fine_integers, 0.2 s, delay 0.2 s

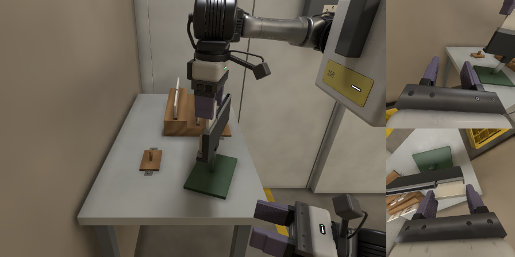R 475 156 260, 0 -1 -100, 35 94 -1, 62. L 399 367 143, 94 -35 1, -35 -94 0, 48. Base. Camera 523 624 474, -3 -87 -50, -100 2 2
47455,15585,26050,5607,30866,-113,6191,39892,36695,14263,20124,-3650,20397,4754,0,0,0

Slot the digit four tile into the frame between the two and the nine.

47340,13619,29515,7039,30562,-111,6191,39920,36696,14260,20122,-3661,20403,4754,-3,-1,0
